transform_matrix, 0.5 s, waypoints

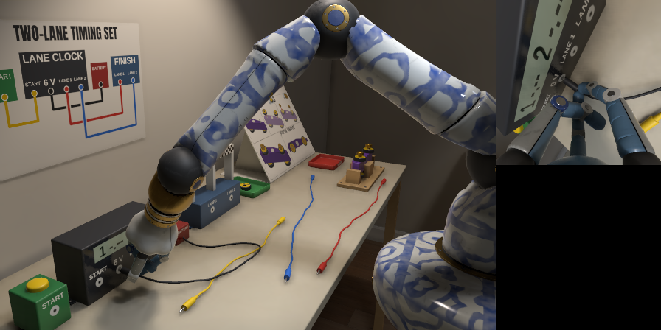R 633 211 45, 49 -5 -87, -87 8 -49, 14, tips 0 28 100, 8 3 146, -8 4 145. Base. Camera 131 744 475, 43 -85 -30, -89 -45 1
matrix: -0.098 -0.868 0.487 0.633 -0.995 0.085 -0.049 0.211 0.001 -0.489 -0.872 0.045; gripper: 0.014; thumb: 0.000 0.028 0.100; index: 0.008 0.003 0.146; middle: -0.008 0.004 0.145
base: 0.000 0.000 0.000

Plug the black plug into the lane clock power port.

matrix: -0.097 -0.867 0.488 0.645 -0.995 0.084 -0.048 0.212 0.001 -0.490 -0.872 0.048; gripper: 0.002; index: -0.002 0.001 0.140; middle: 0.001 0.001 0.140
